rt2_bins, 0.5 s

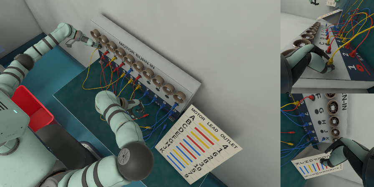R 464 -217 302, -2 -57 -82, 100 -3 0, 12, tips 13 22 104, 13 57 105, 6 36 62. L 660 307 186, 57 -21 -80, -8 95 -30, 12, tips 13 -22 104, 13 -57 105, 5 -36 59. Base. Camera 234 -385 1075, 36 27 -89, 66 -75 4

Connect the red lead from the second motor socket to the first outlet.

0 128 128 128 128 128 128 215 128 128 128 128 128 128 128 128 128 95 116 142 135 127 123 216 128 128 128 128 128 128 128 128 129 128 128 128
